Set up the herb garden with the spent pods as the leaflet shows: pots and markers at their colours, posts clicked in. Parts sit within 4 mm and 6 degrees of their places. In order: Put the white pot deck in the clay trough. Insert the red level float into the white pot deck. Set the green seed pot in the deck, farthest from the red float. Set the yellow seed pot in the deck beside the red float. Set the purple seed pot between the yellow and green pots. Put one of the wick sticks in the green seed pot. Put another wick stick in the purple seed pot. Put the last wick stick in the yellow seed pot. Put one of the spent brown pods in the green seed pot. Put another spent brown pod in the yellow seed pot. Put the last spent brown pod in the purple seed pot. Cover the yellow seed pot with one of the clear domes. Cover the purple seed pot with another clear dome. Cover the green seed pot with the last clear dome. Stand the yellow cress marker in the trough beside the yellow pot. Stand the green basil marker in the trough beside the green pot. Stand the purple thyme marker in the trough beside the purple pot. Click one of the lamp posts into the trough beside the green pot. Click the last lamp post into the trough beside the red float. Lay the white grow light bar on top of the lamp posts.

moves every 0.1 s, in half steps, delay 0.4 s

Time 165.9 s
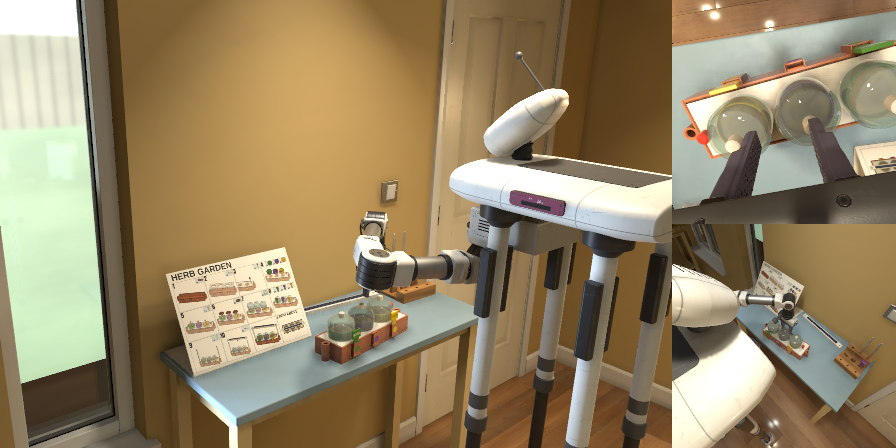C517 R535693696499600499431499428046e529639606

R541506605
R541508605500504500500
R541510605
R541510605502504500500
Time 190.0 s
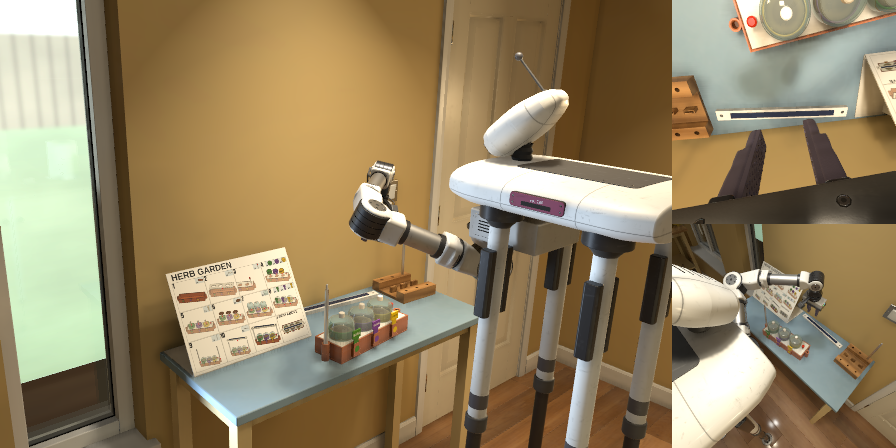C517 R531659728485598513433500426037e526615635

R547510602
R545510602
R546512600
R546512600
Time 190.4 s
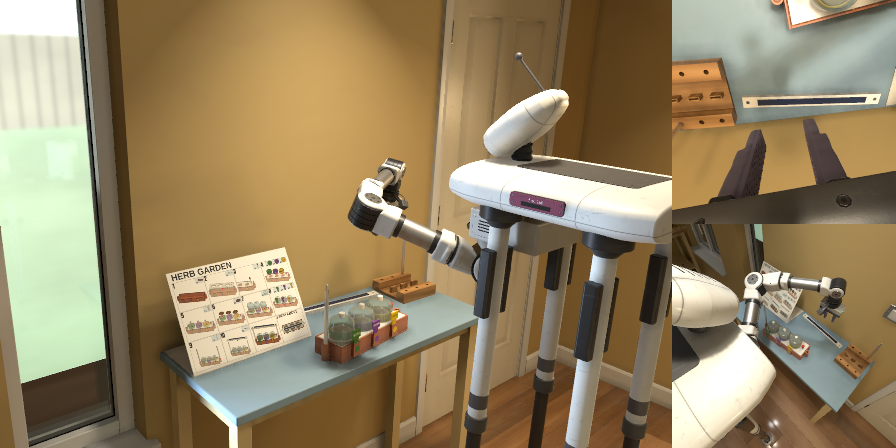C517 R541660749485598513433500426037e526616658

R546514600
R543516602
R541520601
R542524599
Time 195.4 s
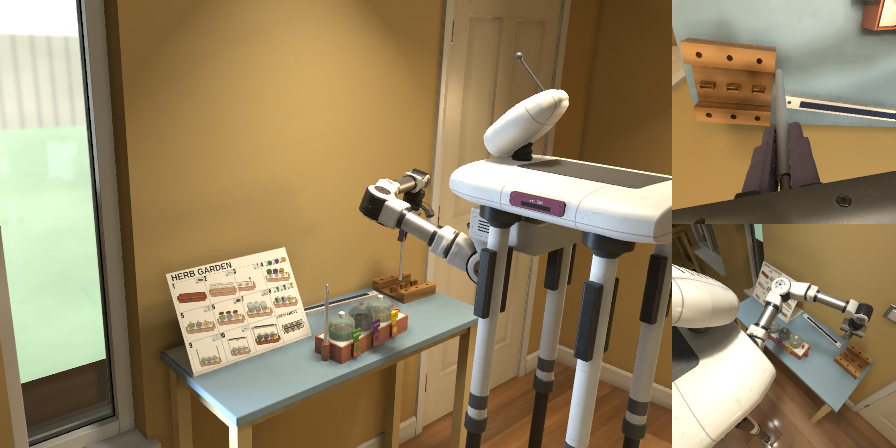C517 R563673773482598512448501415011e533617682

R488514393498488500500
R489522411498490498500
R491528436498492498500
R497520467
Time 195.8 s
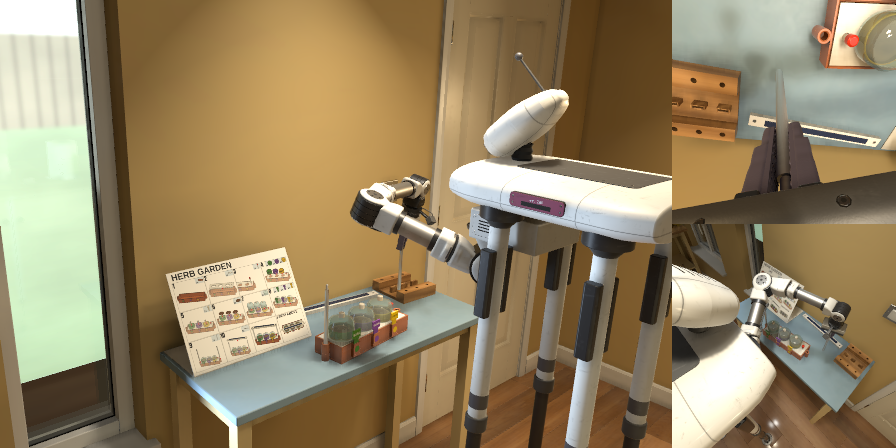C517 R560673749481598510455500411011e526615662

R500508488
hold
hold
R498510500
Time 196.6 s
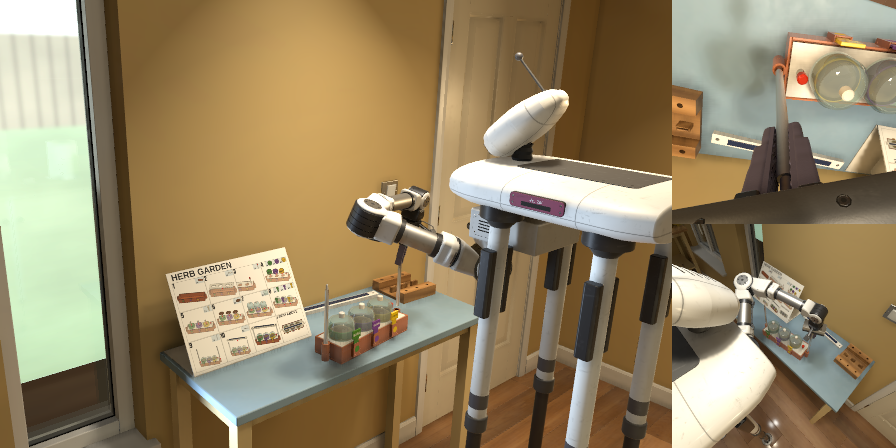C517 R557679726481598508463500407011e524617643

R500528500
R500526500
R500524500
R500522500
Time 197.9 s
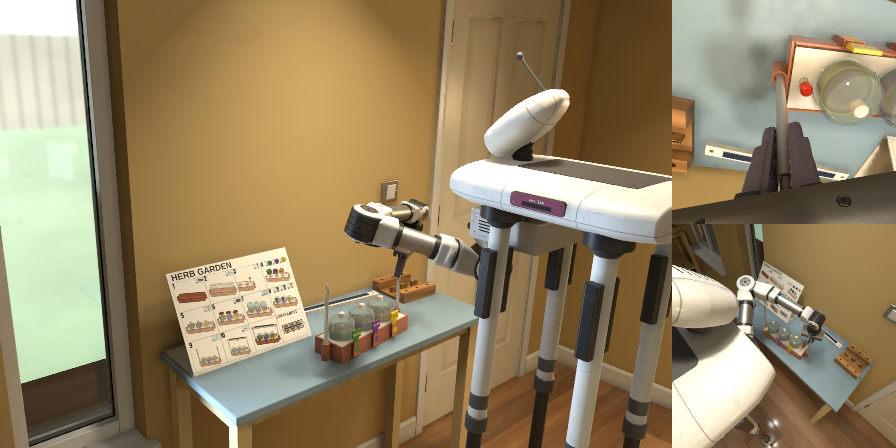C517 R557690726481598508463500407011e523622644

R500496500500500500521
hold
hold
hold
hold
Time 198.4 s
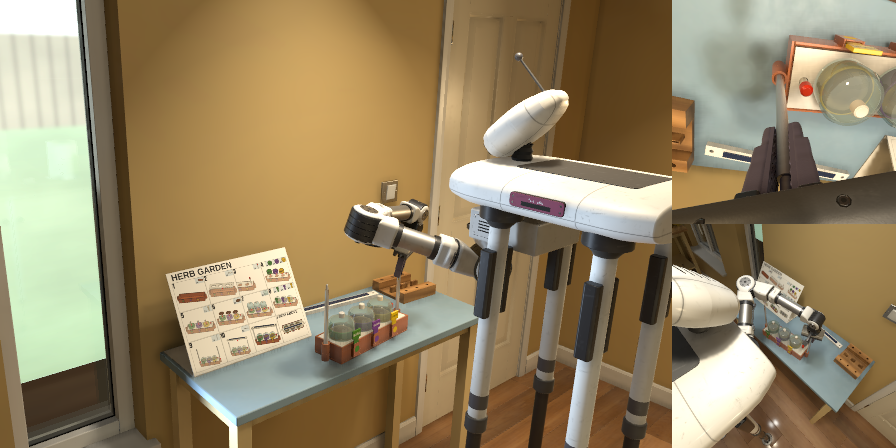C517 R556690726481598508463500407011e523622644

hold
hold
hold
hold
hold
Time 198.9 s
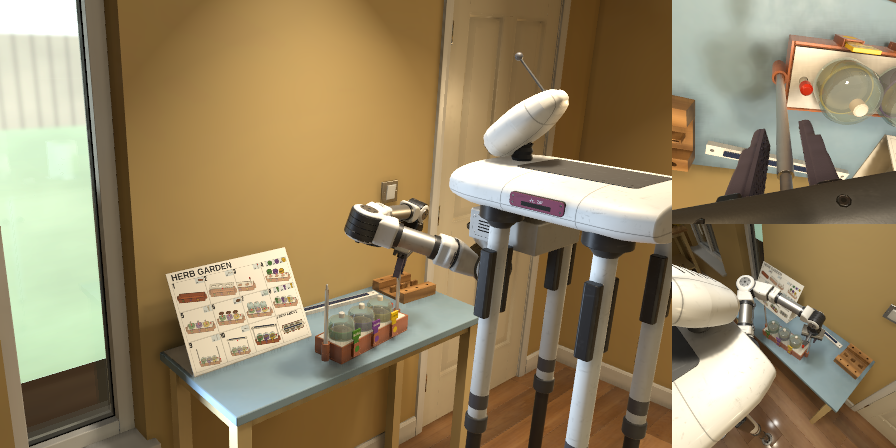C517 R557689726481598508463500407032e523621644

R500470500
R500438500500500500503
R500416502
R493420505500496500508
R471454520505484497500
R450496535507472493506
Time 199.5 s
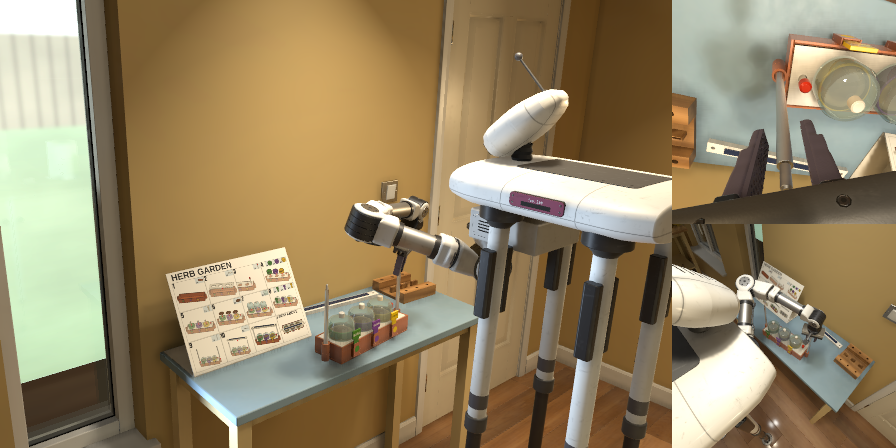C517 R556685726481598508463500407032e523620644

R439532543507464493500
R441550546507464493500
R441560546507464493500
R439564545509464493500
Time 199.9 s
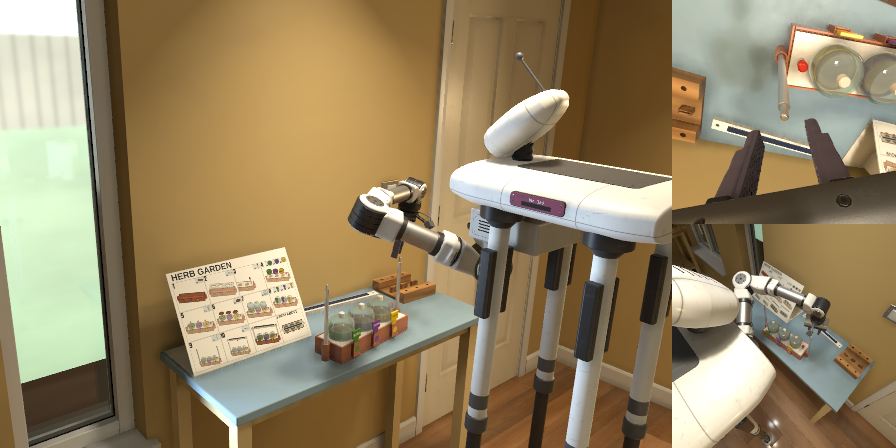C517 R554672728481598508467502406040e525615642

R439568543509464493500
R441572544507464493500
R441574546507462493500
R439574545507462493500
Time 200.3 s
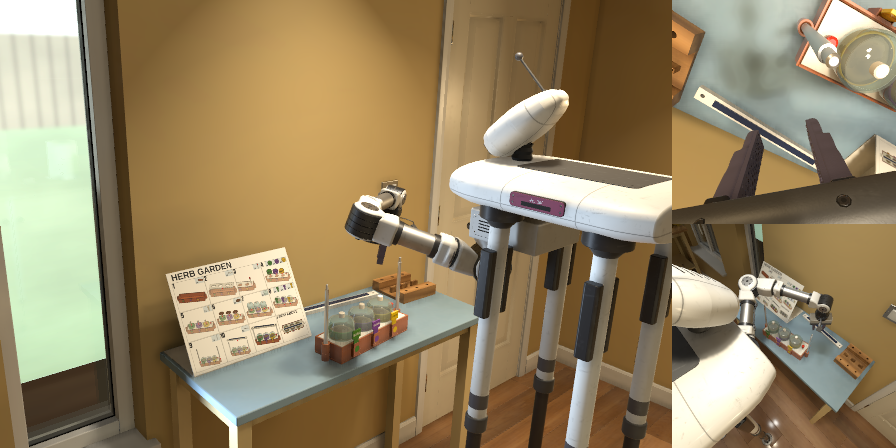C517 R540683739485598509496508400042e523620647

R439576545507464493500
R439578545507464493500
R441582546505464493500
R445582544505468495500
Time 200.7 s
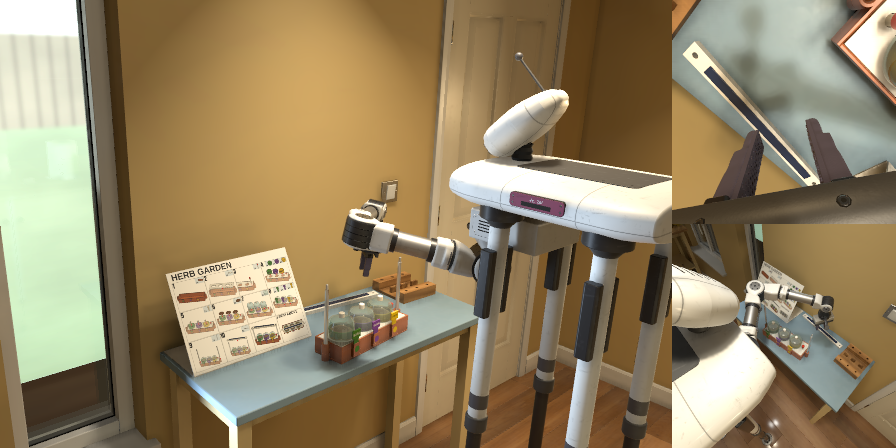C517 R529695747488599510520512403042e521630653

R456576536505474497500
R470560524505482497500
R484534512502492498500
R495512505
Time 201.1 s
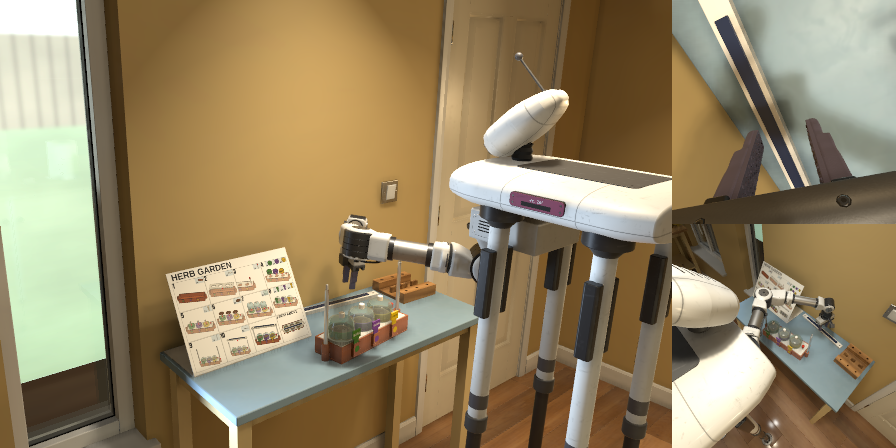C517 R516711757491599511546514412042e521641661

hold
hold
R498528502
R495550503500498500496
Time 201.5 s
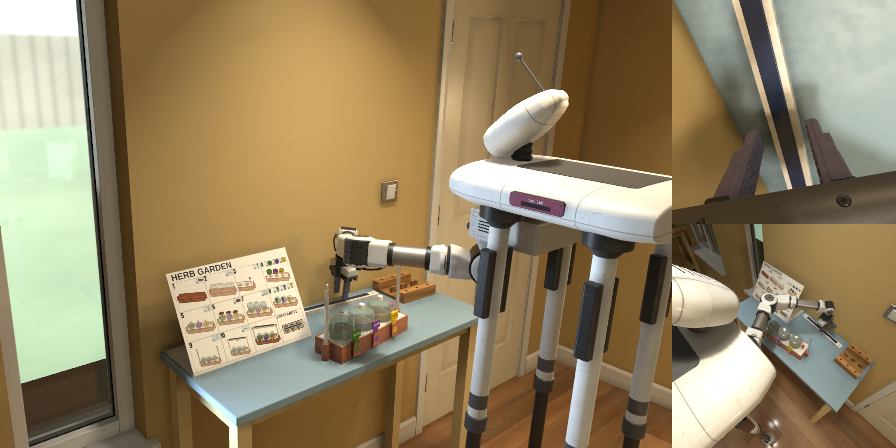C517 R509723763492599512557514419042e522649667

R497546504
R499522504
hold
hold
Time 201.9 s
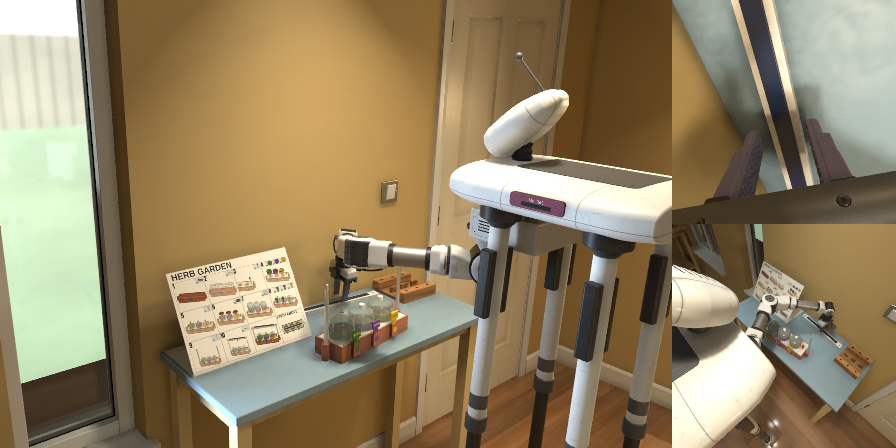C517 R509727763492599512557515419042e522650668

R500500500500500500462
hold
hold
hold
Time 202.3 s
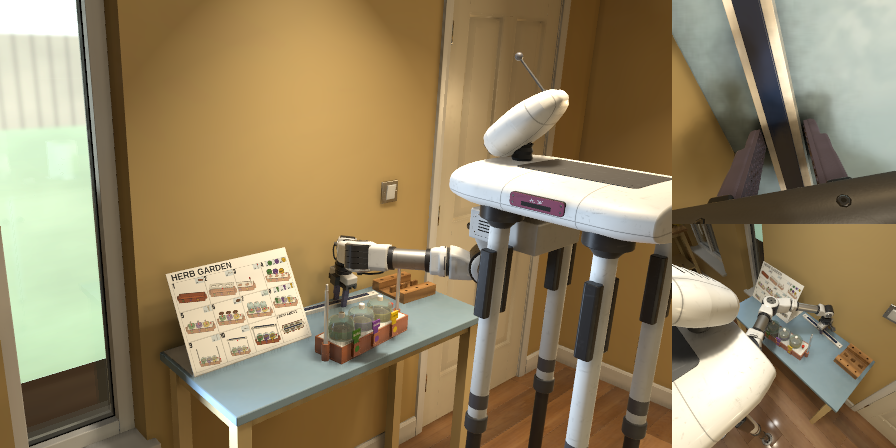C517 R509731764492599512558515420038e522653669

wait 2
R503470494
R510440489
R515412482
R520402475e493454465
R521400467500498500500e494452457
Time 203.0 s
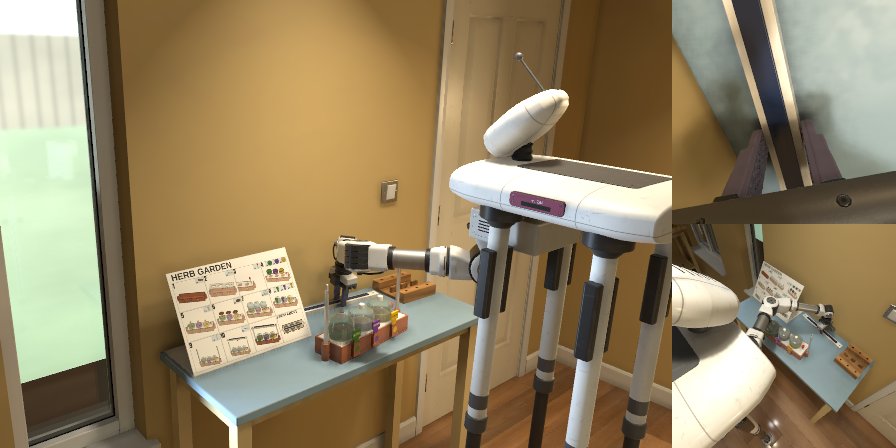C517 R509731764492599512558515420032e522653669

R522404461500496500500e497448455
R523408453498496500500
R524408447498496500500
R526416437500494500500
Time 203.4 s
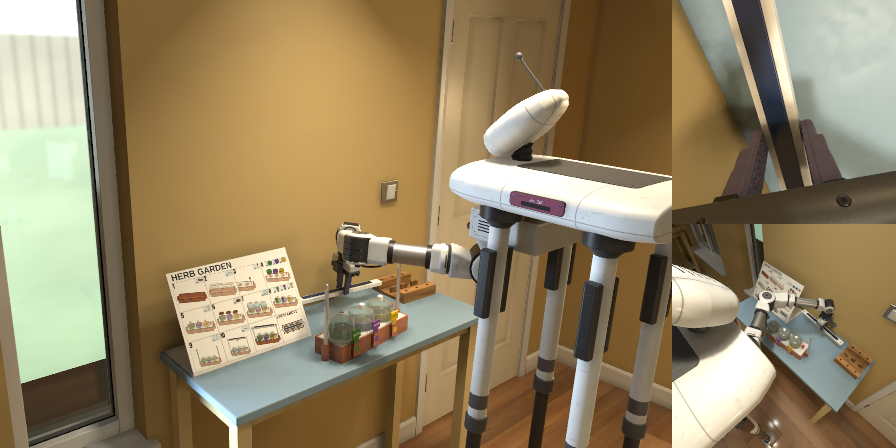C517 R512716760492599512558515420032e521645664

R527422431500492498500
R526428423498492498500
R526434419498492500500
R527442413500492500500
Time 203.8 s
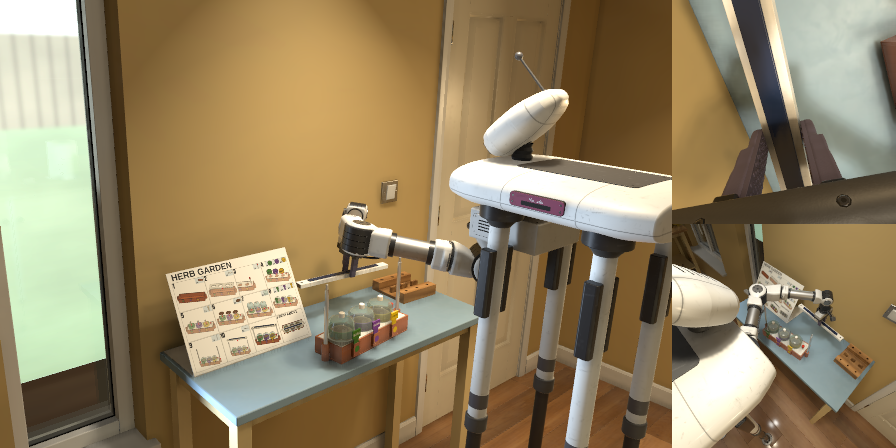C517 R516696750491599512560515422032e520634654

R526448409500490500500
R524452405498490498500
R526456405498490498500
R527460403498490500500
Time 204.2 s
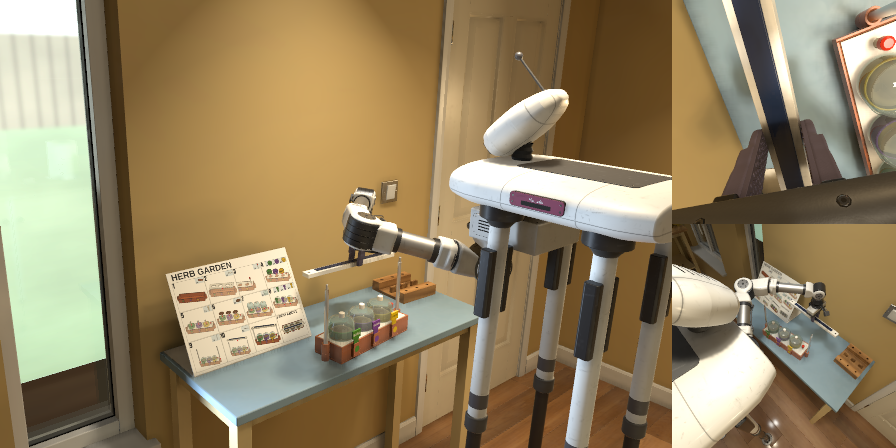C517 R522681735490599511565515425032e522624638

R526468405500490500500
R522486420500490500500
R515502442
R507506469498496498500
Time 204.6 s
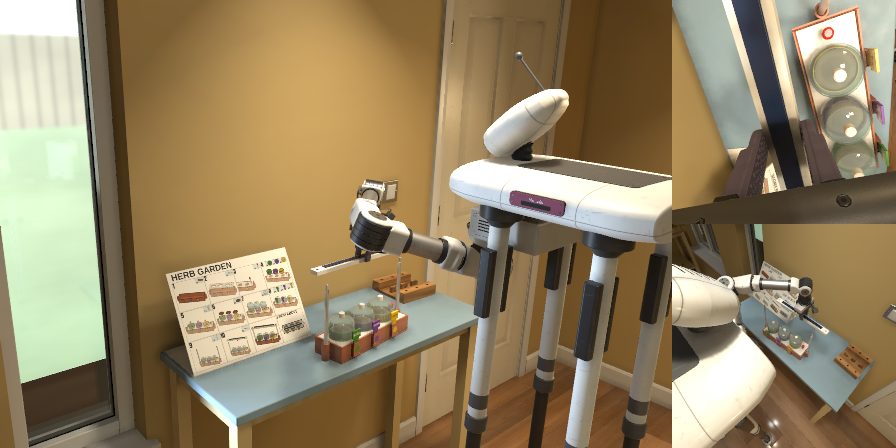C517 R526672718490599510569514429032e528619619

hold
R500500498
hold
hold
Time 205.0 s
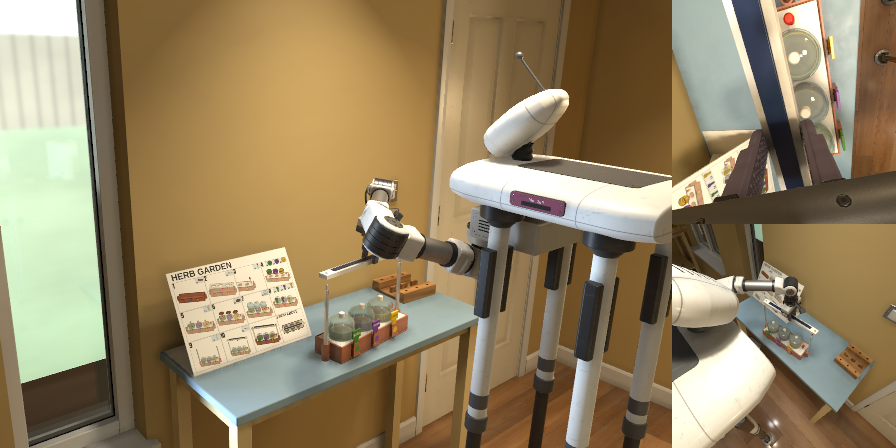C517 R532668699489599510574515434032e535618603

hold
R500506500
R500514500
R500518500
R500518500
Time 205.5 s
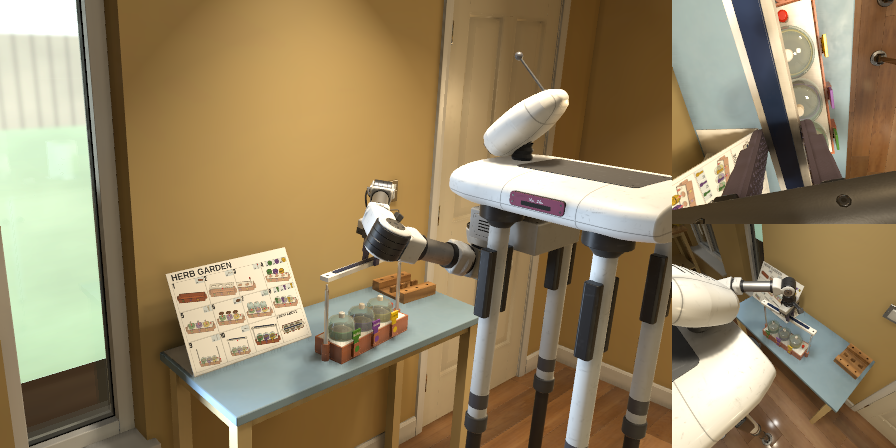C517 R532668697490599509575514435032e536619602

R500518500
R500518500
R500518500
R502516500
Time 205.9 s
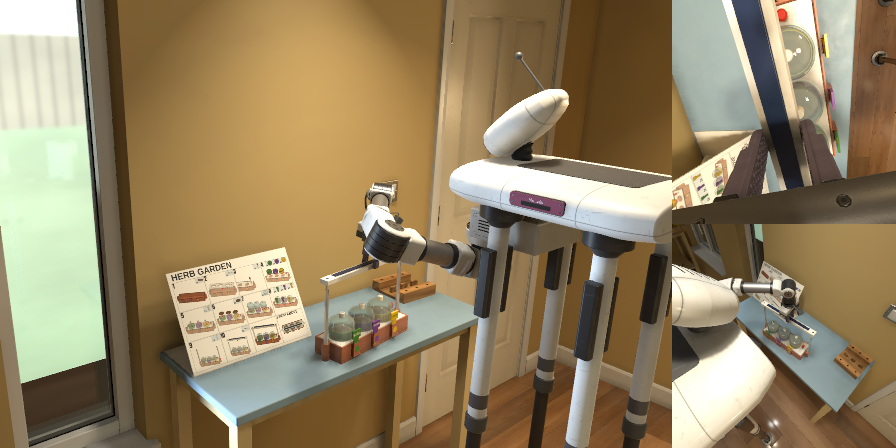C517 R532671697490599509575514435032e535620602

R502510500
R500502500
hold
hold
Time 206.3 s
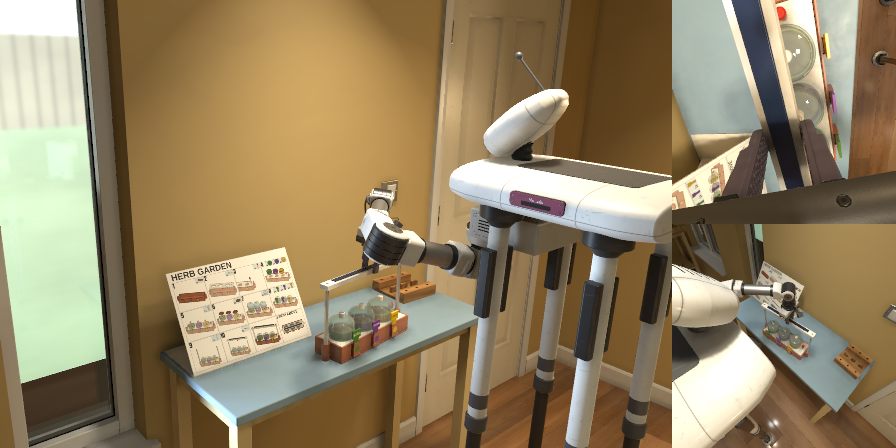C517 R532675697490599509575514435032e535621602

R500500500500500500512
hold
hold
hold
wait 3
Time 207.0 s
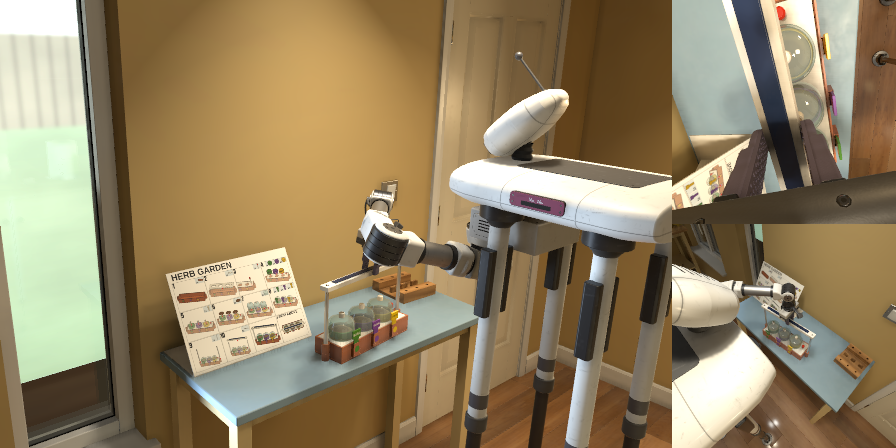C517 R532676697490599509575514435032e535622602

hold
R500468500500500500518
R502436498500500500537
R509412491
R519406483500500500539
R521416481
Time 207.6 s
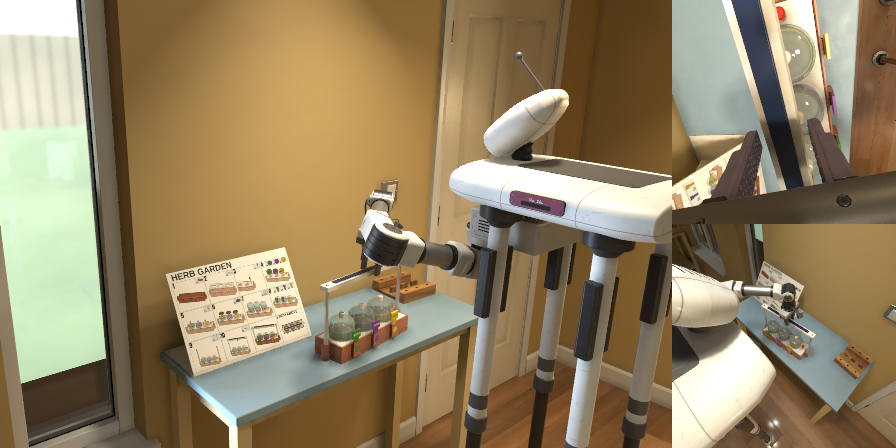C517 R532676697490599509575513435044e535622602

R521438483
R512466490
R505488497
hold
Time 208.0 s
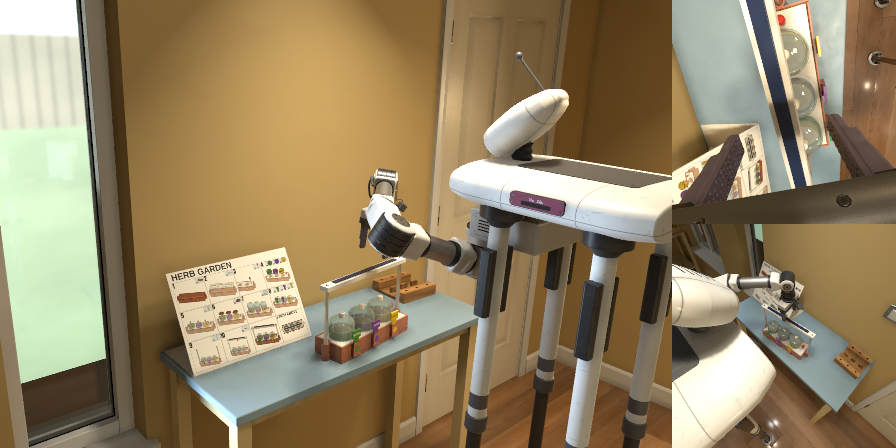C517 R534657695489599509575514435087e538615601

hold
hold
hold
hold
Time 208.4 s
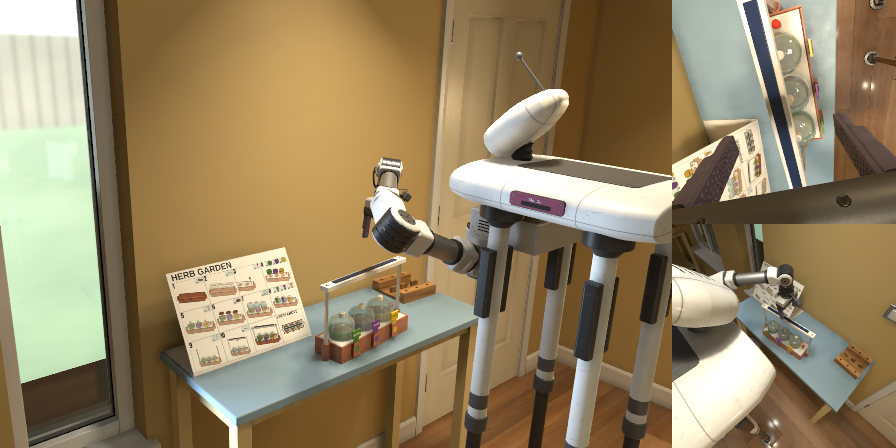C517 R537651693489599509575514435090e540612599

hold
hold
hold
hold
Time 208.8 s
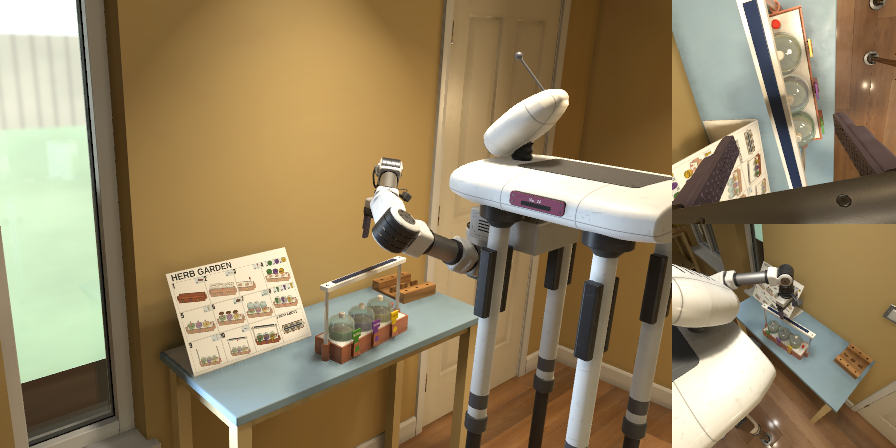C517 R537651693490599509575514435090e540612600

hold
hold
hold
hold
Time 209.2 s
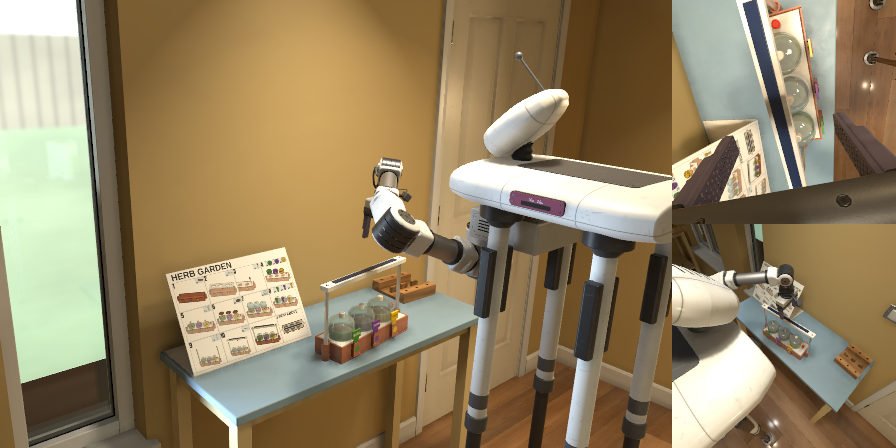C517 R537651693490599509575514435090e540612600

done
